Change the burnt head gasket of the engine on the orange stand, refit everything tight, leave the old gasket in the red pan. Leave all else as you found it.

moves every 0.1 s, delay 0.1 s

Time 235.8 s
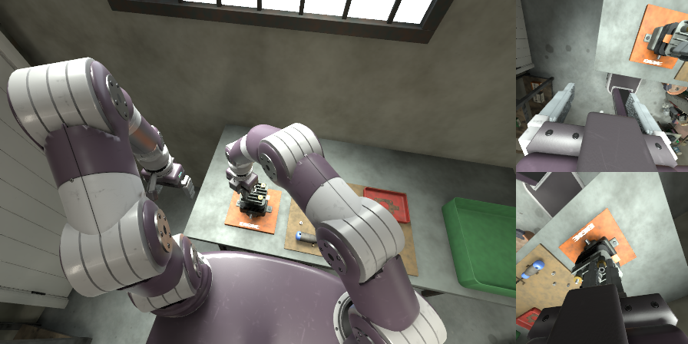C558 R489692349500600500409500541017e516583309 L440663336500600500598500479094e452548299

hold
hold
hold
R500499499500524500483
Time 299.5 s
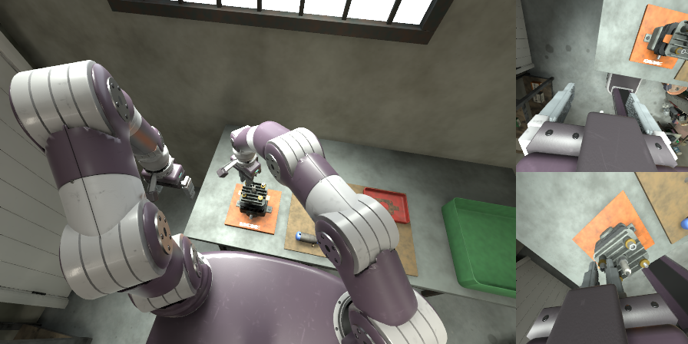C558 R492692361500600500587500451017e519590314 L440664336500600500598500479094e452548299

R501499499500442500500
R501499499500442500500
R501499499500442500500
R501499499500442499500
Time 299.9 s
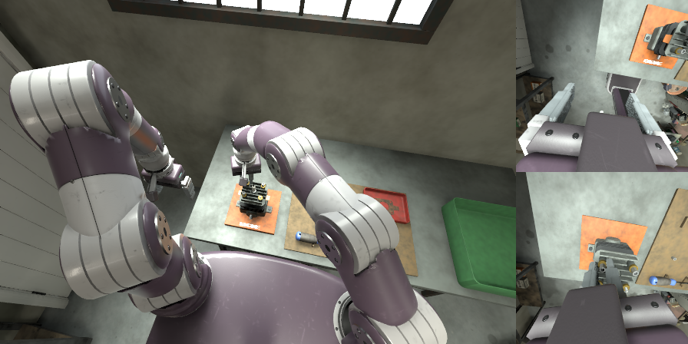C558 R492692361500600500589500545017e519590314 L440664336500600500598500479094e452548299

R501499498500441499500
R501499498500441500500
R501499499500442500500
R501499499500442500500
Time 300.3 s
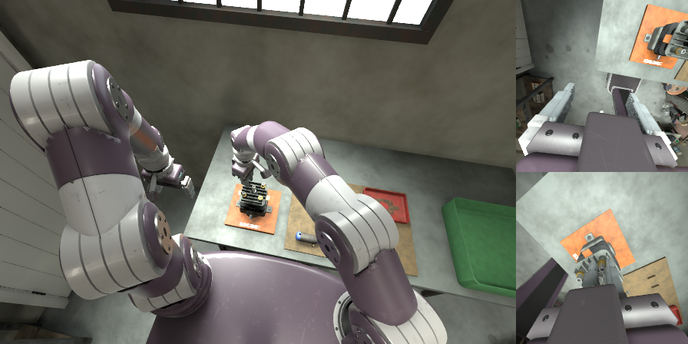C558 R492692361500600500533500594017e519590314 L440664336500600500598500479094e452548299

R501499499500442500500
R501499499501442500500
R501499499501441500500
R501499499500442500500
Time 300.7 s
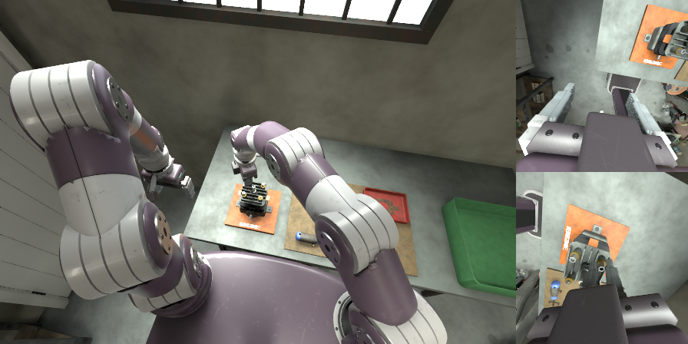C558 R492692361500600500448500586017e519590314 L440664336500600500598500479094e452548299

R501499499500443500500
R501499499500446500500
R501499499500466500500
hold
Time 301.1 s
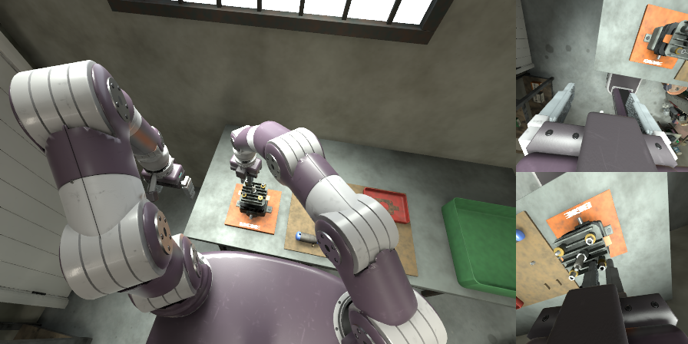C558 R492692361500600500404500529017e519590314 L440664336500600500598500479094e452548299

hold
R500499498500500500500
hold
R501499499500504500483
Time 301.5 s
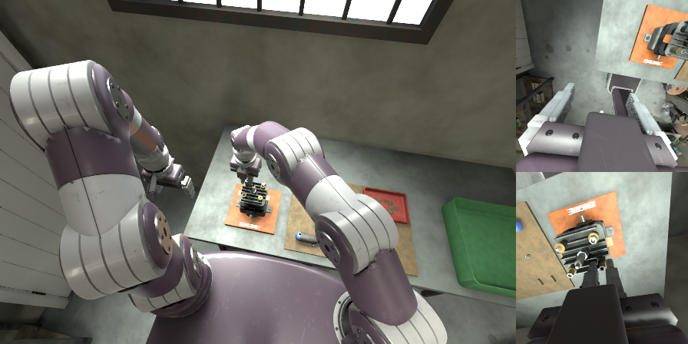C558 R492692361501600500404501529017e519590314 L440664336500600500598500479094e452548299

R501499499501524500500
R501499499501546500500
R501499499500557501500
R501499499500558501500
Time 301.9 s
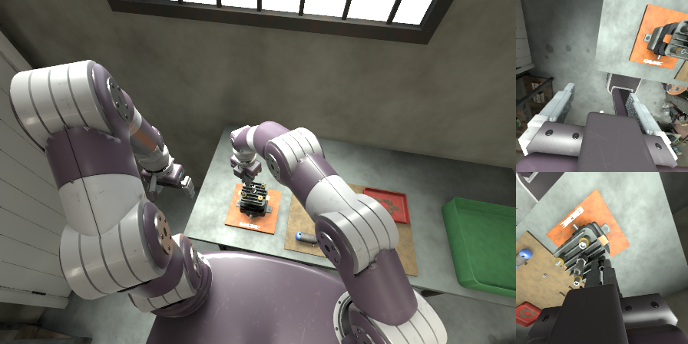C558 R492692361500600500435500576009e519590314 L440664336500600500598500479094e452548299

R500499499500558500500
R500499499500558500500
R500499500500559500500
R500499500500558500500
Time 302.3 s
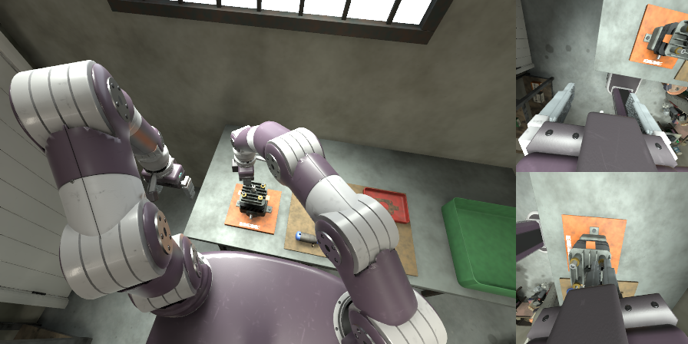C558 R492692361500600500516500599009e519590314 L440664336500600500598500479094e452548300

R500499500500558500500
R500499500500558500500
R500499501501558500500
R500499501501558500500
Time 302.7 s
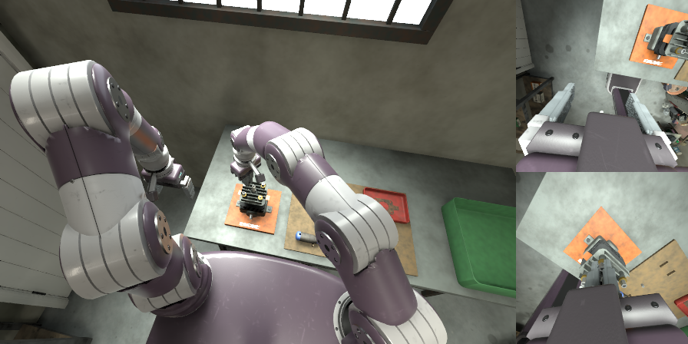C558 R492692361501600499586500551009e519591314 L440664336500600500598500479094e452548300

R501499501501558501500
R501499501501558501500
R501499501501558500500
R501499501501558500500
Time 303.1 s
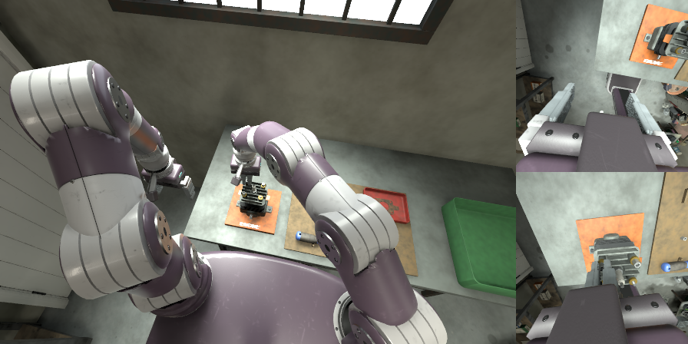C558 R492692361500600499590500457009e519590314 L440664336500600500598500479094e452548300

R501499501501558500500
R502499501501558500500
R502499501501558500500
R502499501501558500500
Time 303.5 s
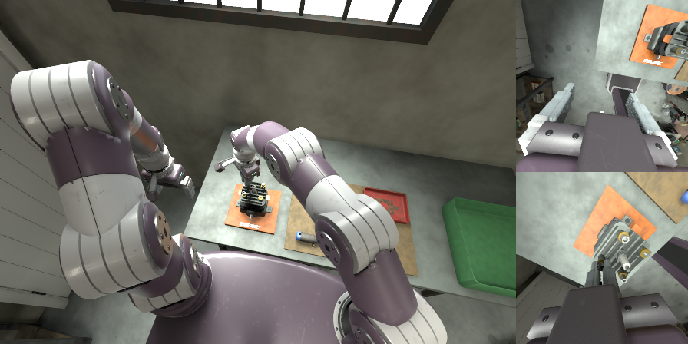C558 R492692361500600500536500407009e519590314 L440664336500600500598500479094e452548300

R502499500500558500500
R502499500500558500500
R502499500500559500500
R502499500501554500500
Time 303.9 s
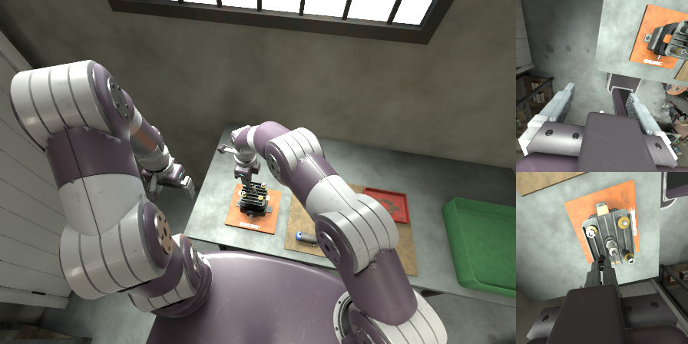C558 R492692361499600499451499413009e519590314 L440664336500600500598500479094e452548299

R502499499501534499500
R502499499500512499500
R502499499500502500500
hold
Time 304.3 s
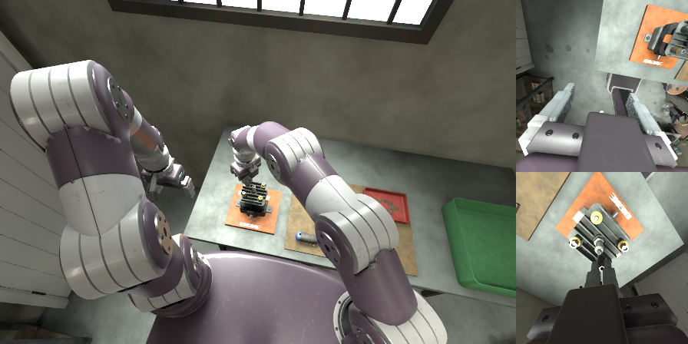C558 R492692361500600500427500432009e519590314 L440664336500600500598500479094e452548299

hold
R502499499500475500510
R502499499500451500508
R501499499500442500500
R500499499500442500500
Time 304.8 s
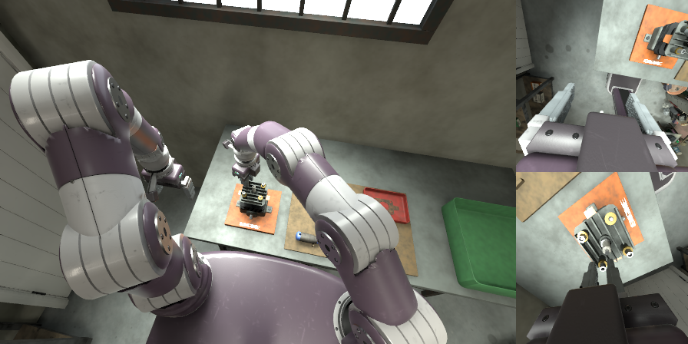C558 R492692361500600500465500406017e519590314 L440664336500600500598500479094e452548299

R500499498500442500500
R501499498501442500500
R501499499500442500500
R501499499500442500500
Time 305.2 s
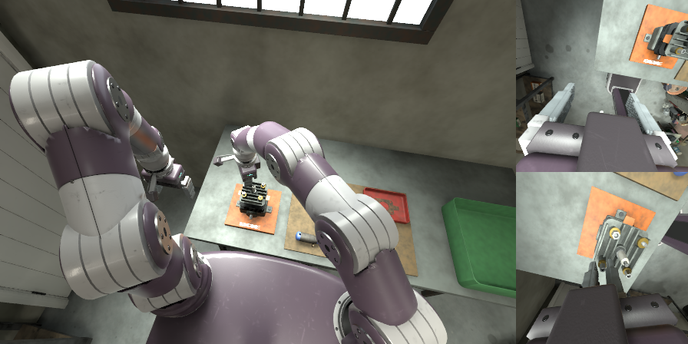C558 R492692361500600500549500413017e519590314 L440664336500600500598500479094e452548299

R501499499500442500500
R501498499500442500500
R500499498500442500500
R500499498500442500500
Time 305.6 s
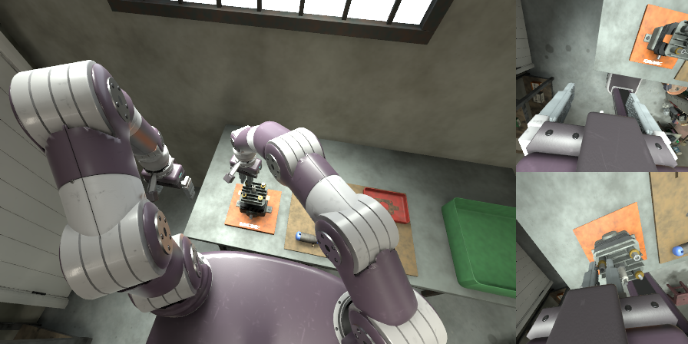C558 R492692361500600500598500482017e519590314 L440664336500600500598500479094e452548299

R501499499500442500500
R501499499500442500500
R501499499500442500500
R501499499500442500500
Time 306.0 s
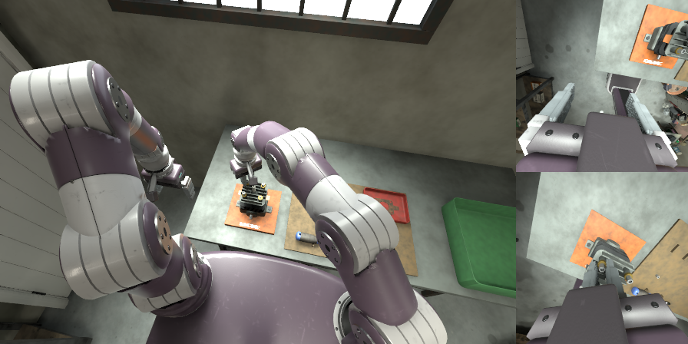C558 R492692361500600500577500564017e519590314 L440664336500600500598500479094e452548299

R501499499500442500500
R501499498501442500500
R500499498501441500500
R500499499500441500500
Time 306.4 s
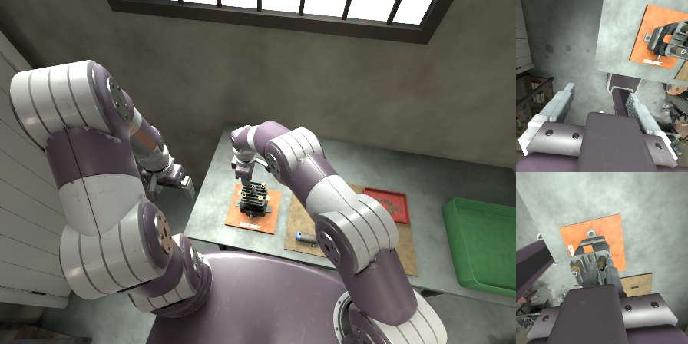C558 R492692361500600500500500600017e519590314 L440664336500600500598500479094e452548299

R501499499500442500500
R501499499501443500500
R501499499501442500500
R501499498500446500500
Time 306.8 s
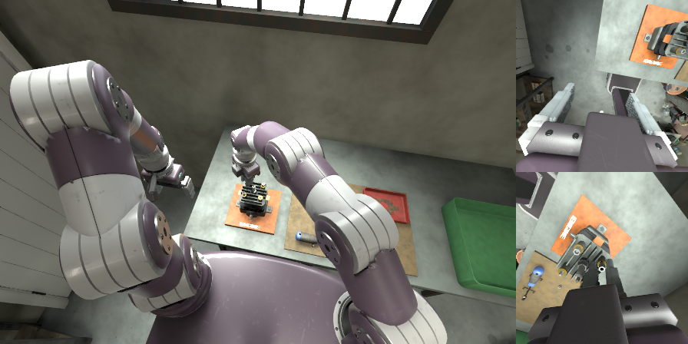C558 R492692361500600500417500556017e519590314 L440664336500600500598500479094e452548299

R501499499500466500500
R500499499500488500500
hold
hold
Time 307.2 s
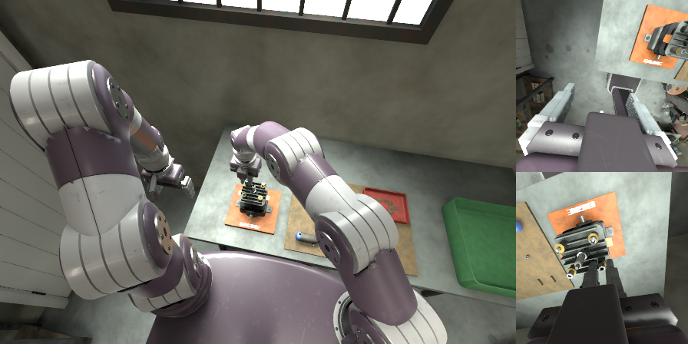C558 R492692361500600499404500528017e519591314 L440664336500600500598500479094e452548299

R501499499501524500483
R501499499501549500500
R500499499500558501500
R500499499500558500500
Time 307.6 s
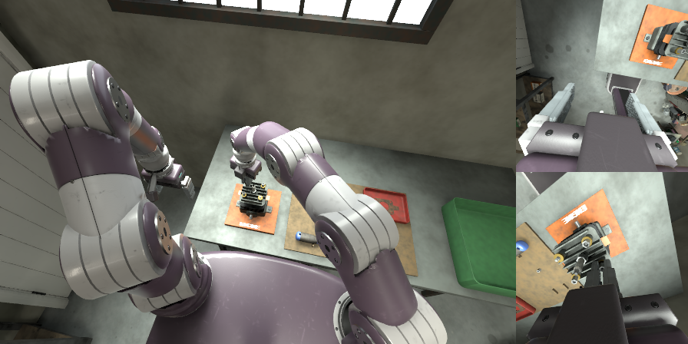C558 R492692361500600500427500568009e519590314 L440664336500600500598500479094e452548299

R500499499500558500500
R500499499500559500500
R500499499500558501500
R500499499500558501500
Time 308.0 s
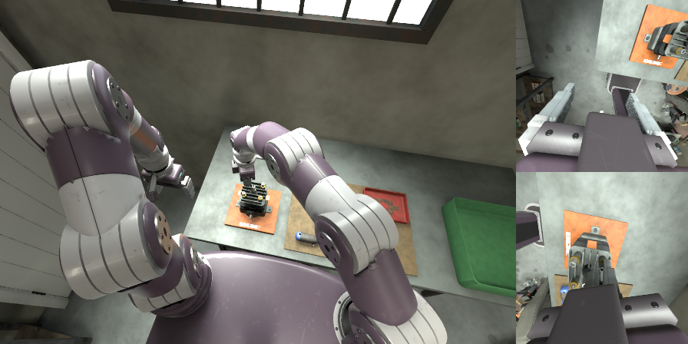C558 R492692361501600500506500600009e519590314 L440664336500600500598500479094e452548299

R500499499500558500500
R500499499500558500500
R500499499500558501500
R500499499500558501500
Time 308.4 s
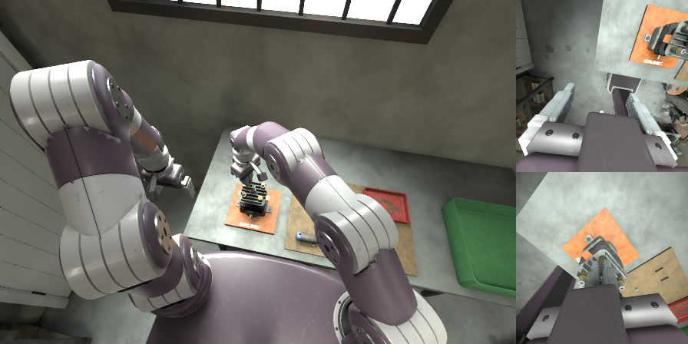C558 R492692361501600500580500560009e519590314 L440664336500600500598500479094e452548299

R500499499500558500500
R500499499500558500500
R500499499501559500500
R500499499501558500500
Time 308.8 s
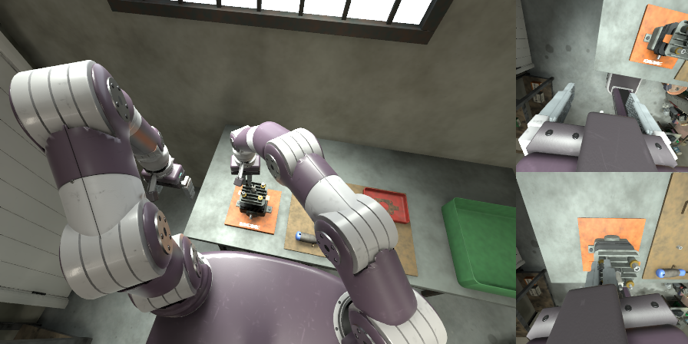C558 R492692361500600499597499477009e519591314 L440664336500600500598500479094e452548299

R500499499501558501500
R500499499501559501500
R500499499500558501500
R500499499500558501500
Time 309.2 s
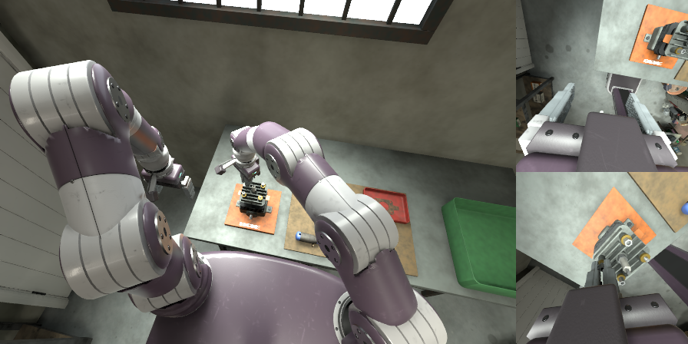C558 R492692361500600500545500411009e519590314 L440664336500600500598500479094e452548299

R500499499500559500500
R500499499500558500500
R500499499501558500500
R500499499501554500500
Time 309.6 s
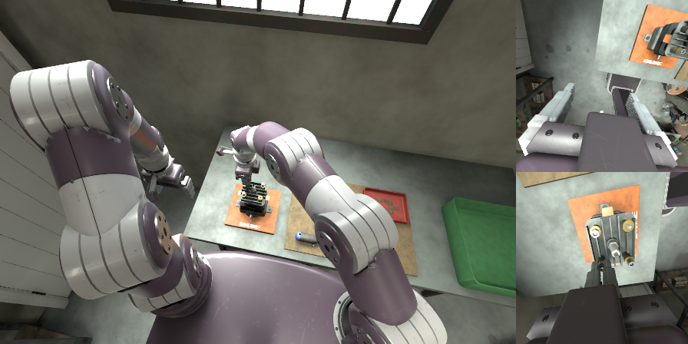C558 R492692361500600499461500408009e519591314 L440664336500600500598500479094e452548299

R500499499501534500500
R500499499500512500500
hold
hold
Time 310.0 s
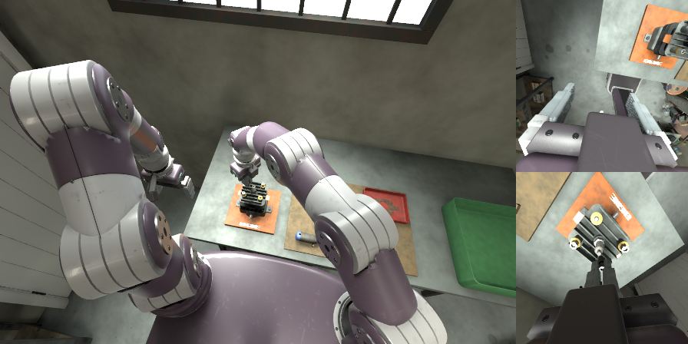C558 R492692361500600500427500432009e518591314 L440664336500600500598500479094e452548299

R500499499500475500510
R500499499501451501508
R501499499501442501500
R502499499500441500500
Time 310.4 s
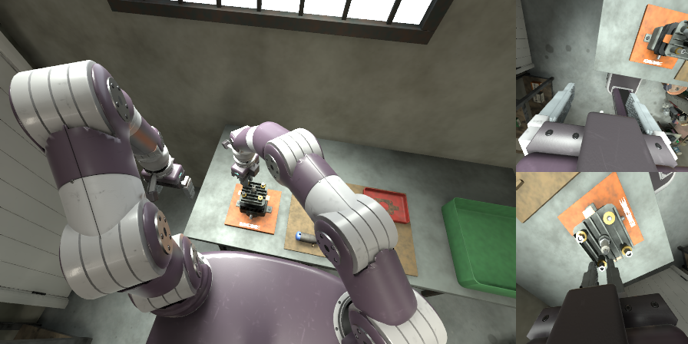C558 R492692361500600500464500407017e519590314 L440664336500600500598500479094e452548299

R501499499500441500500
R501499499500442500500
R501499498500442500500
R501499498500441500500
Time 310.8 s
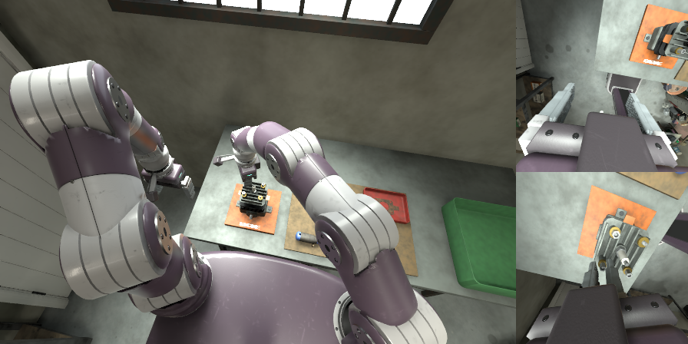C558 R492692361500600500549500413017e519590314 L440664336500600500598500479094e452548299

R501499499500441500500
R501499499500442500500
R501499499500442500500
R501499499500442500500
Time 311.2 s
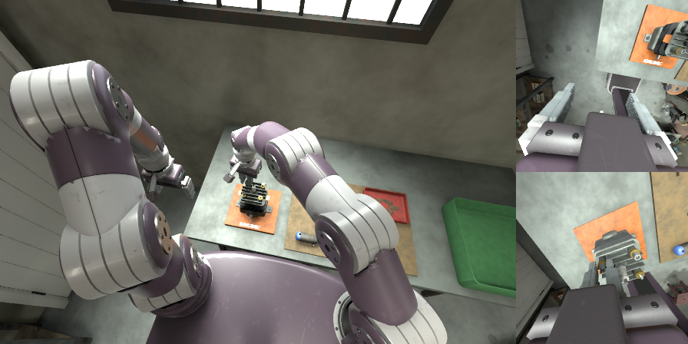C558 R492692361500600500598500482017e519590314 L440664336500600500598500479094e452548299

R501499499500442500500
R501499499501442500500
R501499499501441500500
R501499498500442500500
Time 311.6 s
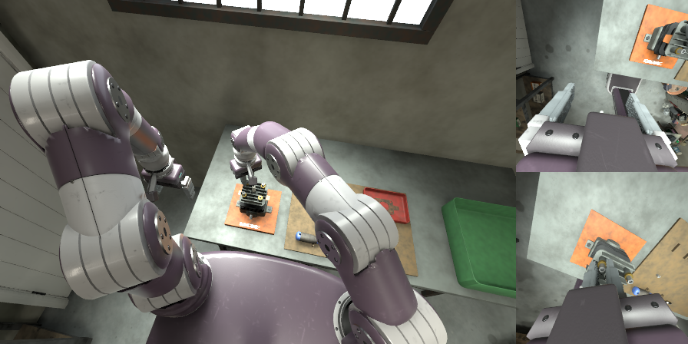C558 R492692361500600500570500572017e519590314 L440664336500600500598500479094e452548299

R501499498500442500500
R501499499500442500500
R501499499501442500500
R500499499501442500500
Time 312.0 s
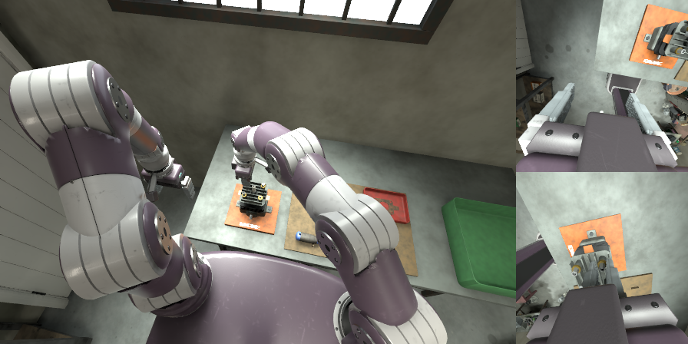C558 R492692361500600499501501600017e519590314 L440664336500600500598500479094e452548299

R500499499500442500500
R501499499500442500500
R501499499501442500500
R501499499501446500500
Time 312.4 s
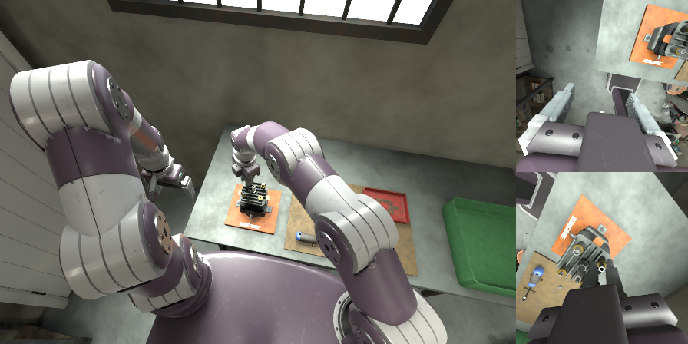C558 R492692361500600500424500565017e519591314 L440664336500600500598500479094e452548299

R501499499500466500500
R501499499500488500500
hold
hold
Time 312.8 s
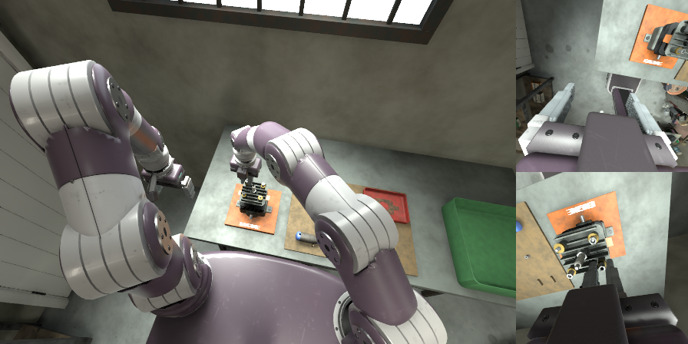C558 R492692361500600500404500529017e519591314 L440664336500600500598500479094e452548299

R500499498500525500483
R501499498500549500500
R501499499500557500500
R500499499500558500500
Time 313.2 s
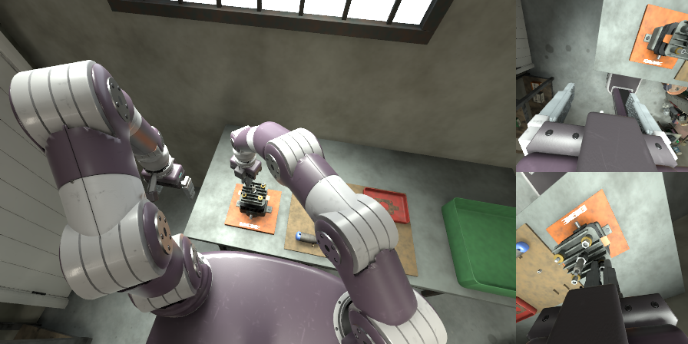C558 R492692361500600500427500569010e519591314 L440664336500600500598500479094e452548299

R500499499500559500500
R500499499500558500500
R500498499500558500500
R500498500500558500500
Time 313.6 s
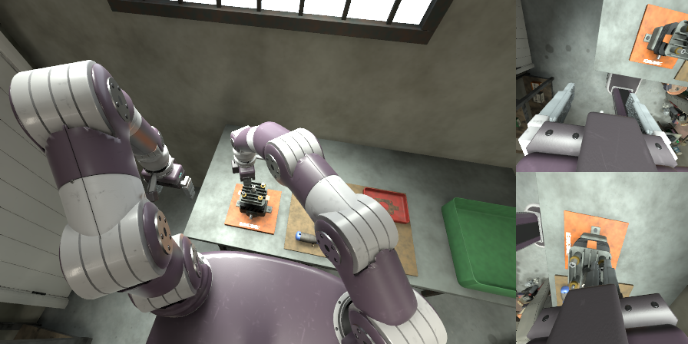C558 R492692361500600500506500600010e519591314 L440664336500600500598500479094e452548299

R501498500500558500500
R501498500501558500500
R501498500501558500500
R501498500501558501500
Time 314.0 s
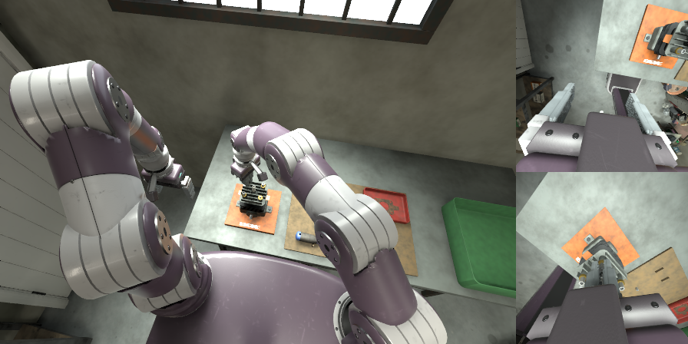C558 R492692361501600500580500560009e519591314 L440664336500600500598500479094e452548299

R501498499500559501500
R501498499500559500500
R501498499500558500500
R501498500501558500500
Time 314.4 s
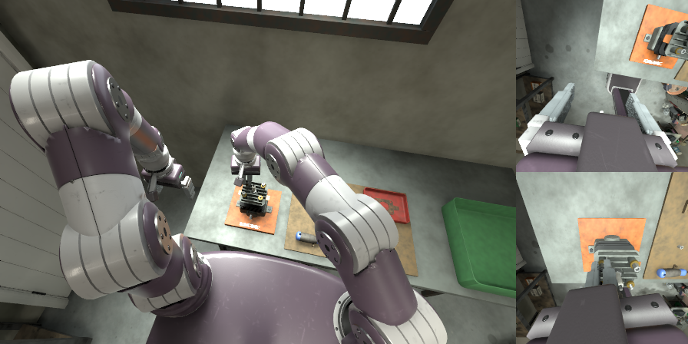C558 R492692361500600499594500466009e519591314 L440664336500600500598500479094e452548299

R501498500501558500500
R501498500501556500500
R501499499500493500500
hold
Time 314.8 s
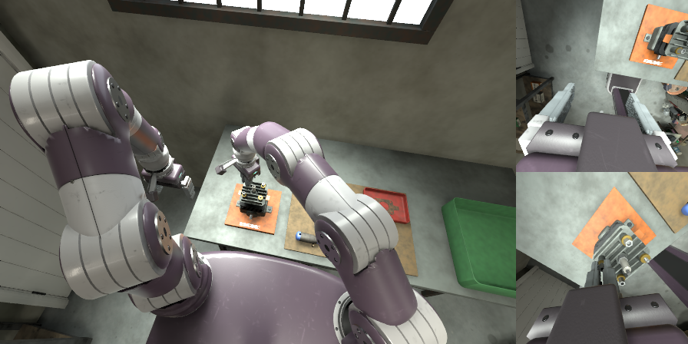C558 R492692361500600500556499417009e519591314 L440664336500600500598500479094e452548299

hold
hold
hold
R501499499500499500511
hold
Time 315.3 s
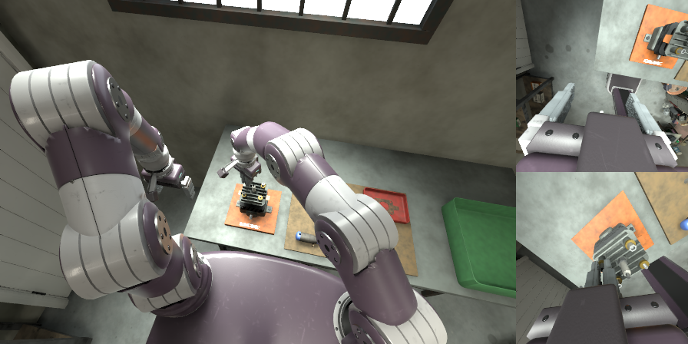C558 R492692361500600500576500434009e519591314 L440664336500600500598500479094e452548299

hold
hold
R501498498
R501489498500498500500
R502479498501495500500
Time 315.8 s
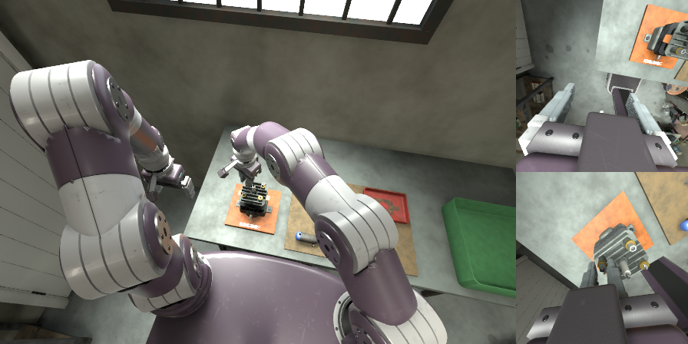C558 R492692361500600499576499435020e519589313 L440664336500600500598500479094e452548299

R511473496501479501500
R522472492500461500500
R537482488500452500500
R549496485499451499500
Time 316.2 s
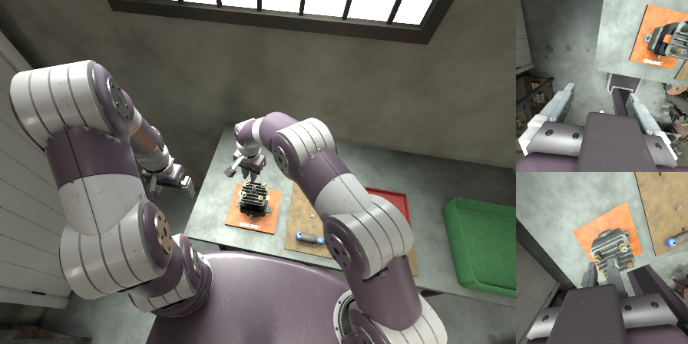C558 R499681359500600501595501470020e525577310 L440664336500600500598500479094e452548299

R553509484499451499500
R552518484500450499500
R550525484500450499500
R548528485500451499500
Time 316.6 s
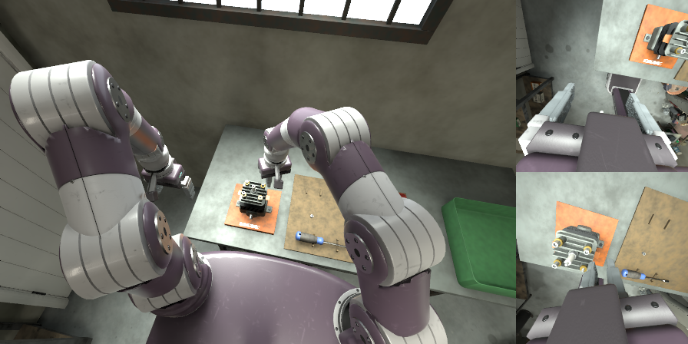C558 R520686353499600501591501542020e536575311 L440664336500600500598500479094e452548299

R547530485500452499500
R546531485500452499500
R546531486500451499500
R546531486500452499500
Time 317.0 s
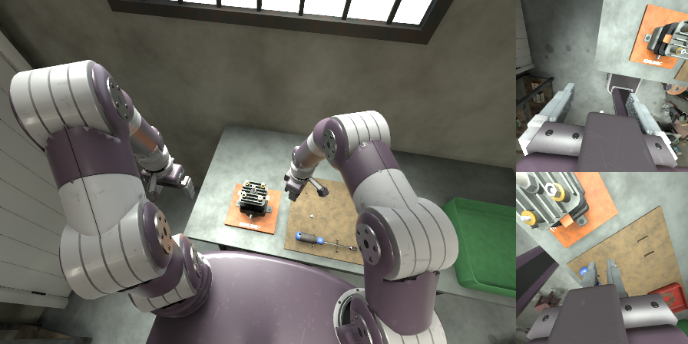C558 R539699348499600500540501592020e547581315 L440664336500600500598500479094e452548299

R541534487501451499500
R535538488501451499500
R521535493500459499500
R508529497500471499500
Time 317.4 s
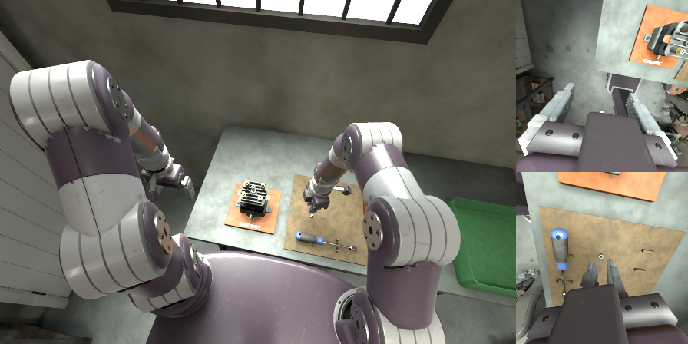C558 R555714343499600499470500595020e556593318 L440664336500600500598500479094e451548299

R502517499501484500500
R500506499
hold
hold
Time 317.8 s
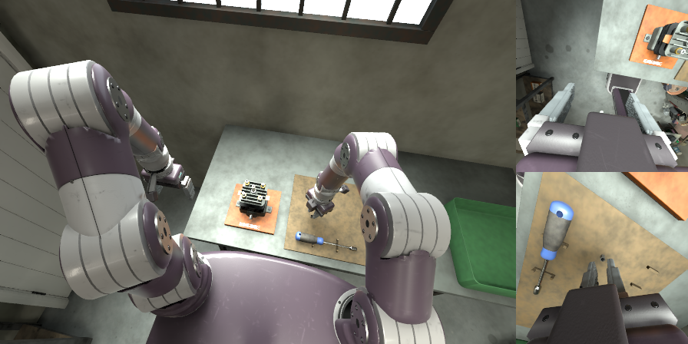C558 R556721342500600500451500587020e556597319 L440664336500600500598500479094e452548299

R501510500500501499500
R501520500
R501521500
R501517500501501500500
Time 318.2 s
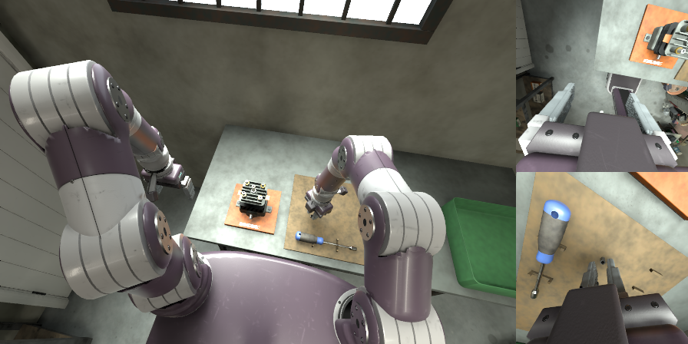C558 R556727343500600499452501587020e556603320 L440664336500600500598500479094e452548299

R500509499
R500502499
hold
hold
